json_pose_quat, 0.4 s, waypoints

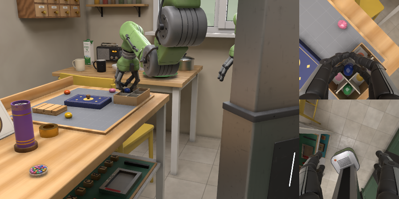R 367 -272 105, 4 2 -100, -40 -91 -3, 126, tips 18 -74 147, 18 74 147, -18 74 147, -18 -74 147. L 567 177 65, 34 1 -94, 3 -100 0, 0, tips 18 8 146, 18 -5 146, -18 -19 147, -18 17 147. Base. Camera -620 578 377, 88 -38 -29, -40 -92 0
{"right": {"position": [0.367, -0.272, 0.105], "rotation": [0.012, -0.978, 0.206, -0.017], "gripper": 0.126, "thumb": [0.018, -0.074, 0.147], "index": [0.018, 0.074, 0.147], "middle": [-0.018, 0.074, 0.147], "ring": [-0.018, -0.074, 0.147]}, "left": {"position": [0.567, 0.177, 0.065], "rotation": [0.001, -0.985, -0.013, -0.171], "gripper": 0.000, "thumb": [0.018, 0.008, 0.146], "index": [0.018, -0.005, 0.146], "middle": [-0.018, -0.019, 0.147], "ring": [-0.018, 0.017, 0.147]}, "base": [0.000, 0.000, 0.000]}

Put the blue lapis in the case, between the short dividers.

{"right": {"rotation": [0.012, -0.978, 0.206, -0.018]}, "left": {"position": [0.567, 0.176, 0.065], "rotation": [0.001, -0.985, -0.012, -0.171], "gripper": 0.020, "thumb": [0.018, 0.020, 0.147], "index": [0.018, -0.020, 0.147], "middle": [-0.018, -0.020, 0.146], "ring": [-0.018, 0.019, 0.147]}}
